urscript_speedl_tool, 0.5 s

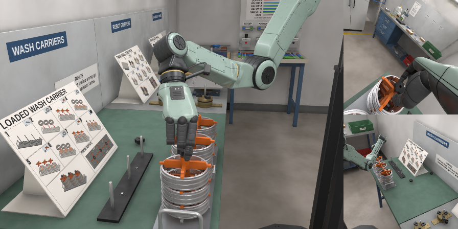R 26 352 703, 0 100 0, 11 0 -99, 25, tips 19 24 149, 20 85 150, 8 52 89, -13 48 79. Base. Camera 543, -1 35 94, 100 2 0

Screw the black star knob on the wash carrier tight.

speedl(in_tool([0.000, 0.000, 0.000, 0.00, 0.00, 0.00]), a=5)
rq_move(224)
set_thumb([0.000, 0.016, 0.000])
set_index([0.000, -0.005, 0.000])
set_middle([0.000, 0.000, 0.000])
set_ring([0.000, 0.000, 0.000])
set_base([0.000, 0.000, 0.000])
